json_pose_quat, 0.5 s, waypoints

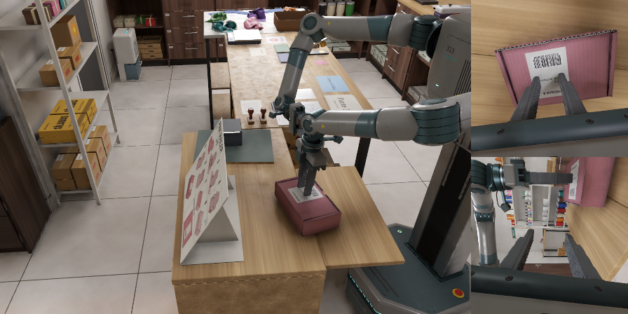R 537 -179 146, 0 100 -9, -9 -9 -99, 60. L 662 -1 86, 5 0 -100, 2 100 0, 36. Base. Camera 1201 866 938, -26 -77 -58, -94 33 -1
{"right": {"position": [0.537, -0.179, 0.146], "rotation": [0.675, -0.737, 0.034, 0.029], "gripper": 0.060}, "left": {"position": [0.662, -0.001, 0.086], "rotation": [0.027, 0.008, 1.000, 0.000], "gripper": 0.036}, "base": [0.000, 0.000, 0.000]}

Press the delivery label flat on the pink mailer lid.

{"right": {"position": [0.536, -0.181, 0.147], "rotation": [0.675, -0.737, 0.032, 0.030]}, "left": {"position": [0.637, 0.000, 0.087], "rotation": [0.026, 0.008, 1.000, 0.000]}}
